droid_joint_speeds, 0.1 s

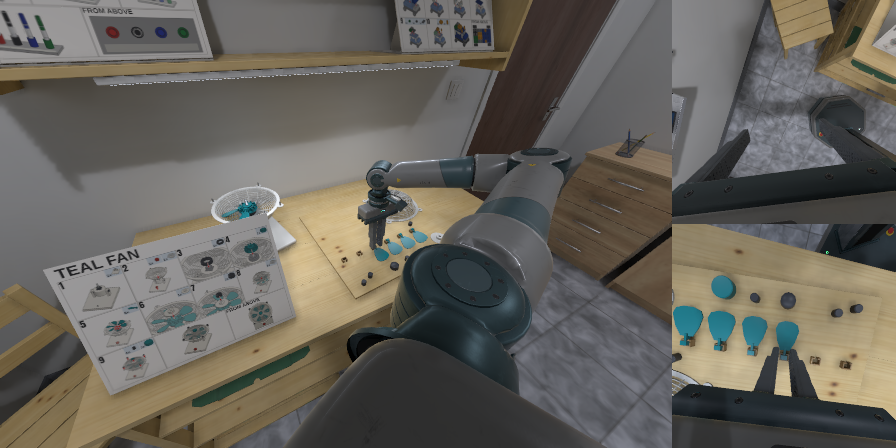R joints 89 104 -104 115 -93 81 -142, 301 -618 39, -9 4 -100, 44 90 -1, 19. L joints 13 116 5 110 121 -98 21, 378 532 386, 0 0 -100, 0 -100 0, 128. Torso joints 670. Base. Head -56 40. Camera 100 -71 605, 43 -63 -64, -83 -56 0

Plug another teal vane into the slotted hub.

[-0.01, 0.00, -0.01, 0.00, 0.00, -0.02, 0.00, 0.85, 0.00, 0.00, 0.00, 0.00, 0.00, 0.00, 0.00, 0.00, 0.000, 0.000, 0.000, 0.00, 0.00, 0.00]
